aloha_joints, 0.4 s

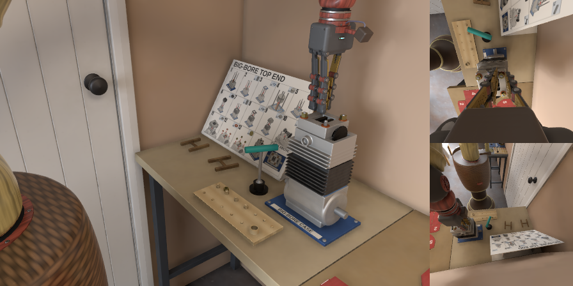R joints 18 35 19 62 0 63 -88, 723 -228 284, 0 0 -100, 94 -34 0, 18. Torso joints 269. Base. Camera -58 -507 562, 71 54 -44, 61 -79 0
[0.320, 0.617, 0.340, 1.086, -0.001, 1.096, -1.543, 0.14, 0.269, 0.000, 0.000, 0.000]

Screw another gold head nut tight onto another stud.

[0.320, 0.617, 0.340, 1.086, -0.002, 1.097, -2.362, 0.05, 0.269, 0.000, 0.000, 0.000]
